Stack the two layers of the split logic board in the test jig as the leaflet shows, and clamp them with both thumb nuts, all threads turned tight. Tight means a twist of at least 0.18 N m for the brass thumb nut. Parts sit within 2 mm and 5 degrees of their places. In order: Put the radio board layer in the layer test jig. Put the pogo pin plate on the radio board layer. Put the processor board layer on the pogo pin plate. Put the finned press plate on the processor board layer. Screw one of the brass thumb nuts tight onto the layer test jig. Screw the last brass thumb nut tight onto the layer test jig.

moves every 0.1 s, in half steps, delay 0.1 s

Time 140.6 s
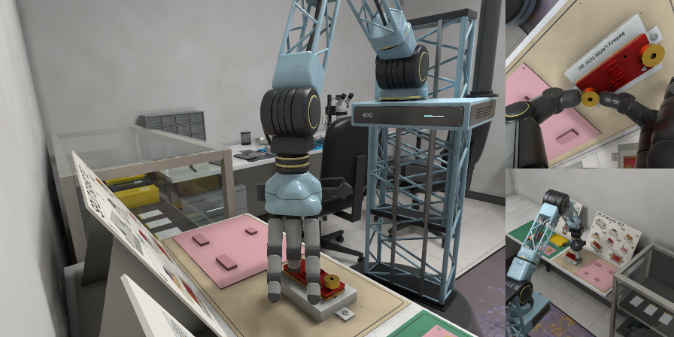C514 R513582388500600500486500401023t500476658i530619662m500522660r470620661e552423451

R500502500500520500500t500505498i500494505m500490496r500492506
R501502502500546500500i500493505r500492506
R501502502500570500500t500505498i500494504r500492506
R501502502500590500500r500492505
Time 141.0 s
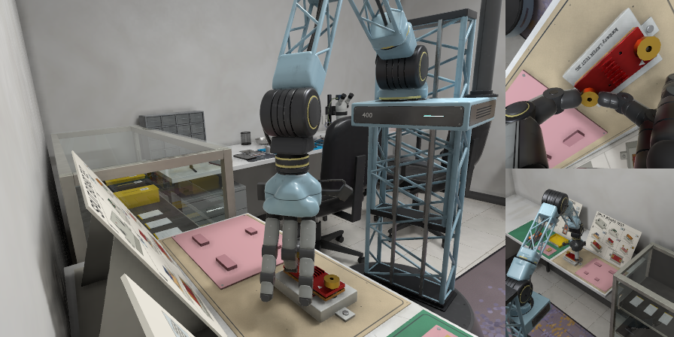C514 R513582388500600500469500405020t500477657i530612667m500520659r470613667e554423449

R501502502500598500500
R502502501500600500500i500502498r500497501
R502502499499600498500r500496502
R502502499499598498500r500494503
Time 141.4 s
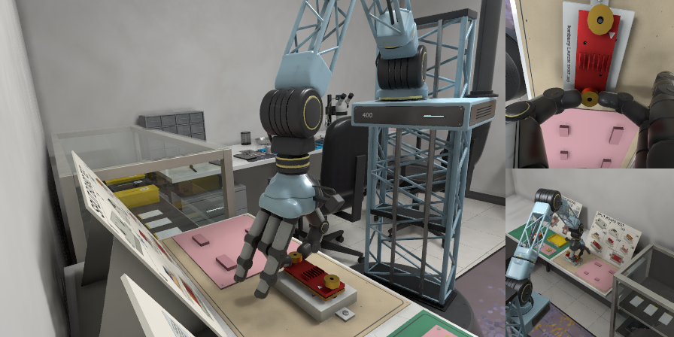C514 R513582388500600500414500448020t500477657i530604673m500520659r470605672e563423443

R502502499500598500500r500493503
R502502499500598500500
R502502499500598500500r500495502
R502502499500598500500
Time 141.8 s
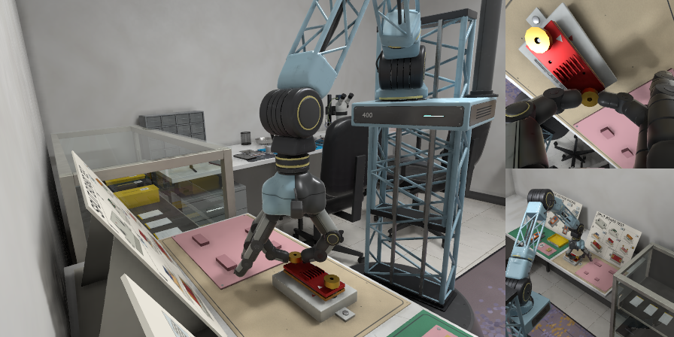C514 R513582388500600500402500522020t500477657i530602674m500520659r470598675e571425436

R501502498500598500500
R501502498500598500500
R501502498500596500500
R501502498500594500500
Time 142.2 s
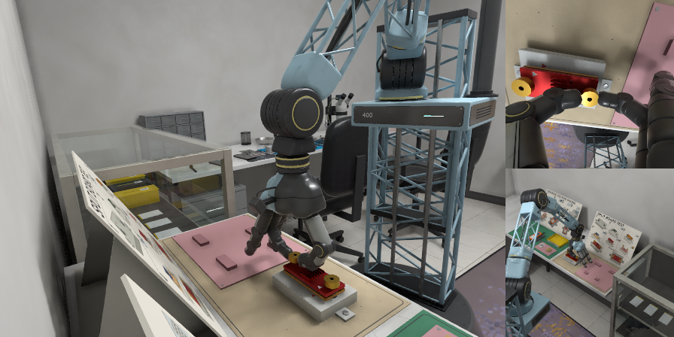C514 R514582388501600500444500583020t500477657i530602674m500520659r470595676e580428430

R501502498500584500500
R501502496501566502500t500504498i500506497m500492497
R501502498501542502500t500502499i500503498m500496498
Rt500499500i500499500m500499500
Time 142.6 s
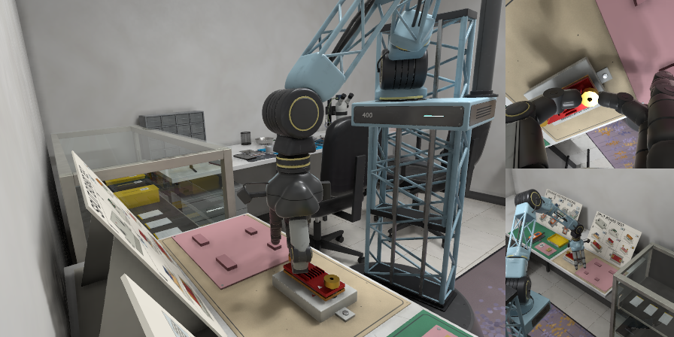C514 R514582388500600500504500600020t500477657i530603674m500520660r470595676e588432424

R499502498500486500500i500496503m500500499
R499502498500458500500t500499500i500499501m500500499
R500502500500432500500t500499500m500501500
R501500502500414500500t500497500i500503498m500501500r500505497
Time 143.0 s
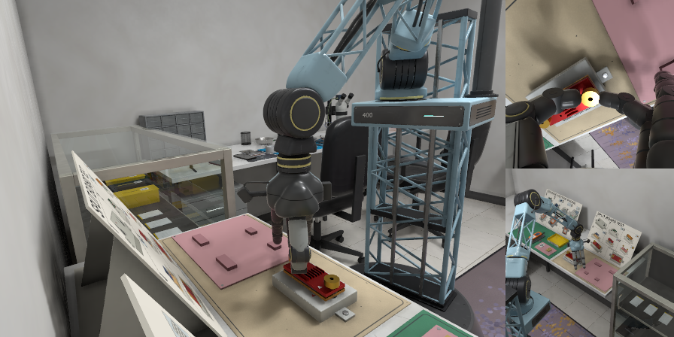C514 R514582387500600500497500600023t500476657i530602674m500522660r470595676e587431425

R499500502500406500500t500495500i500503498m500504500
R498500501501402502500
R498502501501402502500i500505497r500504499
R501502502502402499500i500508495r500511494
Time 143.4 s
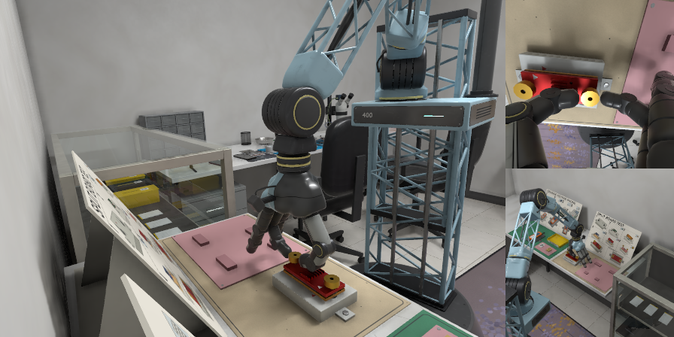C514 R513582388500600500433500575030t500473657i530602674m500526660r470599673e579427431

R499502502502400499500t500499501i500514490r500514491
R498502501500400500500i500509493r500516489
R500502500500402500500i500512490r500512492
R498502501500402500500i500511491r500508494
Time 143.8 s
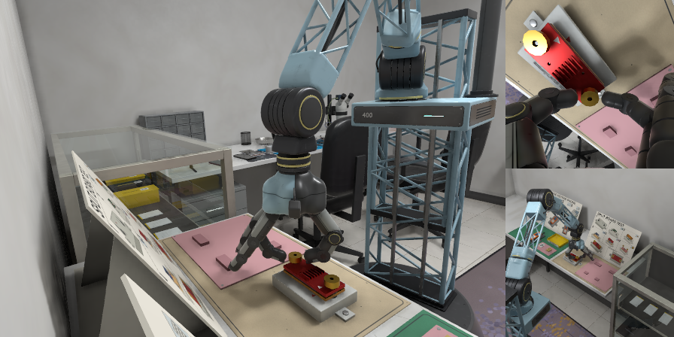C514 R513582388500600500400500508032t500471658i530612668m500527660r470614665e570424437

R498502501500402500500r500506495
R498502501500402500500t500501500
R500502500502402499500t500504500i500507494m500497500
R499502498502402499500t500505500m500495500
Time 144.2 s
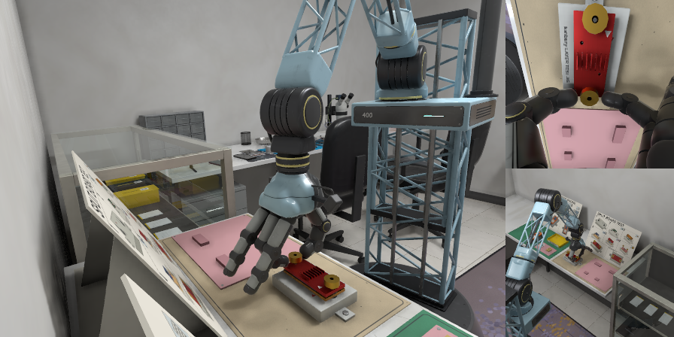C514 R513582388499600500422500437032t500471658i530619662m500527660r470623658e561423444

R499504498500412500500
R499504498500430500500t500503500m500495500
R500504500500456500500t500498500m500495500
Rt500499499m500498499
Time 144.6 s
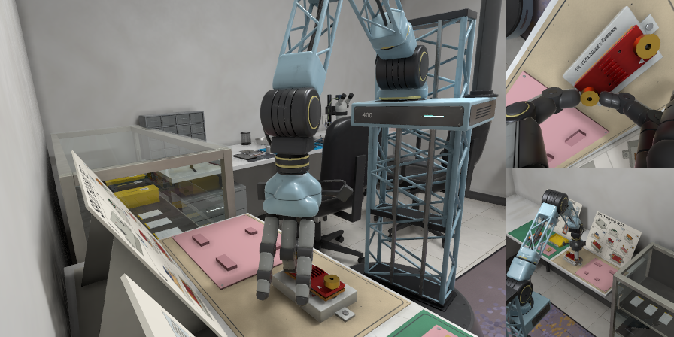C514 R513582388500600500478500402024t500475658i530624657m500522660r470624657e553424450

R500502500t500502498i500497503m500495497r500495504
Rt500505497i500492506m500492495r500493506
Ri500491508m500492496r500492506
R501502502500516500500t500505498i500492506m500491496r500492506
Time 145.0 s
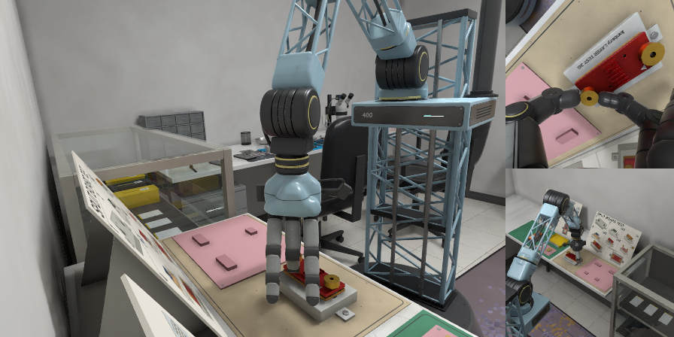C514 R513582387500600500485500401021t500476657i530621660m500520659r470620660e552424451

R502502501500538500500i500492506m500491497r500492506
R502502501500564500500t500504499i500492505r500492505
R502500501500586500500i500492505r500492505
R502502501500598500500i500492505r500492505
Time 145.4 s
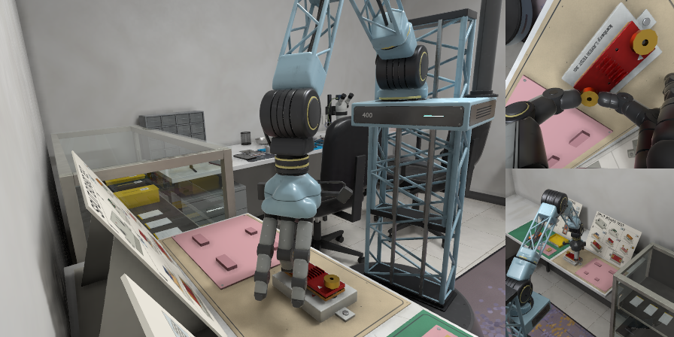C514 R513582388500600500459500409020t500477657i530611668m500520659r470611668e555424448

R502502499498600501500i500492505r500492505
R502502499498600501500i500493504r500492504
R502502499500600500500r500492504
R504502499499600498500
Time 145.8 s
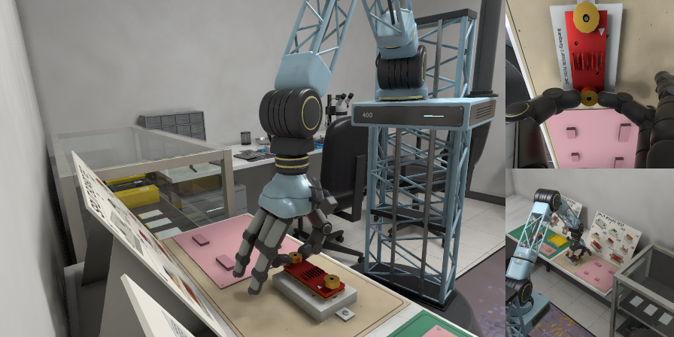C514 R513582388500600500408500461020t500477657i530601674m500520659r470601673e564424442

R503502497500600500500
R501502498500600500500i500498501r500498501
R503502497500598500500e550512465
R501502498500598500500
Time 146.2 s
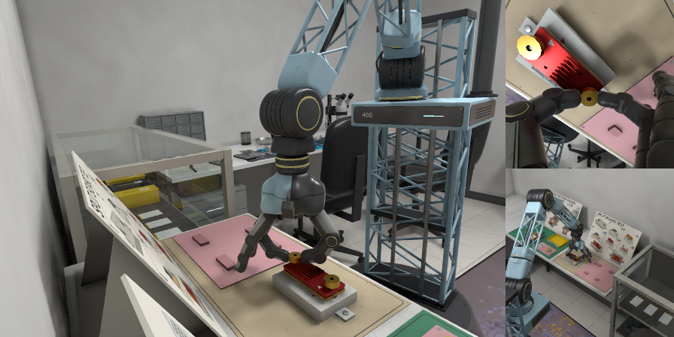C514 R513582388500600500406500535020t500477657i530599675m500520659r470596676e572425435

R501502496500600500500
R501502496500600500500
R501502496500598500500
R501502496500588500500
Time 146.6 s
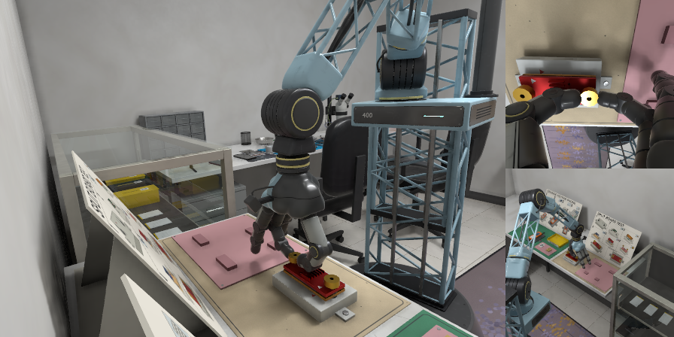C514 R514582388501600500456500590020t500477657i530598675m500520660r470595676e582429428

R498502494500570500500i500499500
R499502496501546502500t500502499m500496498
R499502496501520502500t500499500i500501500m500499500
R499502496500490500500i500501500m500500499
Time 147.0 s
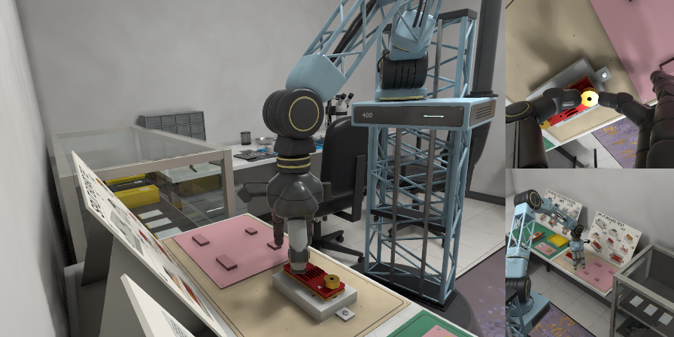C514 R514582388500600500508500600020t500477657i530597676m500520660r470595676e588432424

R498502499500462500500t500498500m500500499
R498500501500436500500
R500500500501416502500t500498500m500501500
R498500501501406502500t500496500m500503500
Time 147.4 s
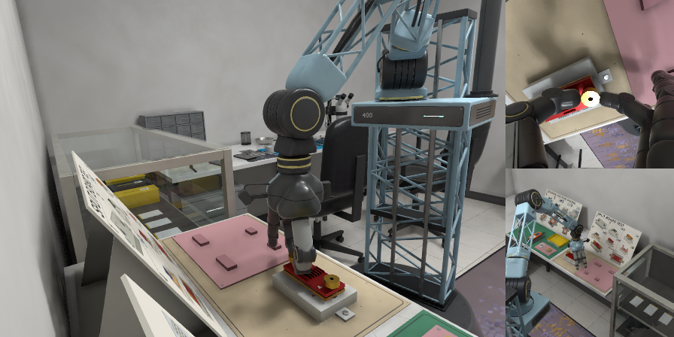C514 R514582387500600500483500599024t500476657i530598675m500522660r470595676e585430426

R501500502500402500500m500504500
R499502502502402499500
R499502502502402499500i500509495r500510495
R500502500500402500500i500515491r500517491
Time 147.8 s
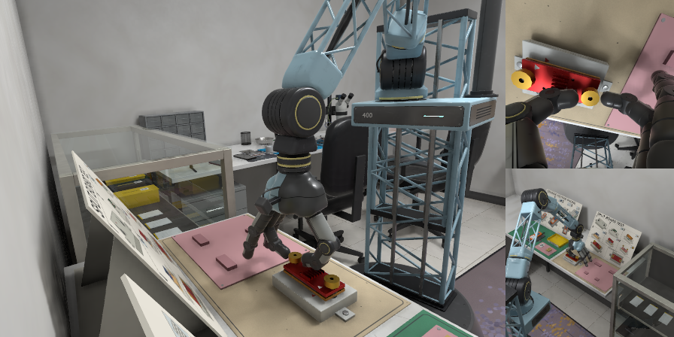C514 R513582388500600500421499562031t500472657i530598675m500526660r470595676e577426432

R498502501500402500500t500499501i500519487r500517490
R498502501500402500500i500516488r500516489
R498502501500402500500i500512491r500513490
R498502501500402500500i500507494r500510492
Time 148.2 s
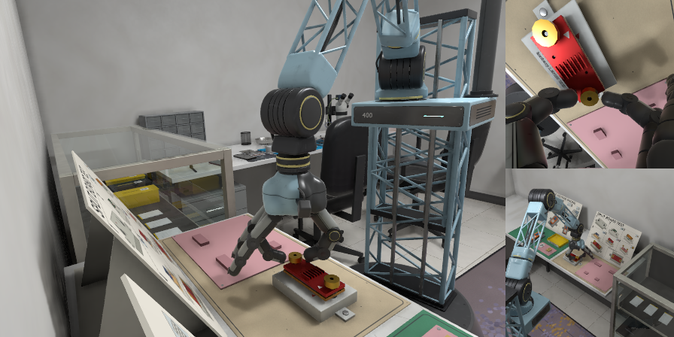C514 R513582388500600500400500490032t500471658i530617663m500527660r470614666e568424439

R500502500500402500500i500504497r500506495
R499502498502402499500t500504500i500502498m500497500
R499502498502402499500t500505500m500496500
R498504501500412500500t500505500m500496500r500501499
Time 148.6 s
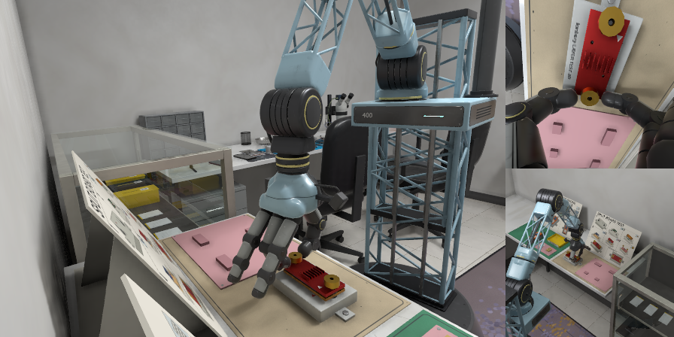C514 R513582388500600500434500424031t500472658i530624657m500526660r470624658e559423446

R498504501500428500500m500496500
R500504500500452500500t500498500m500496500
Rt500499500m500499500
Rt500501499i500496503m500496498r500496503
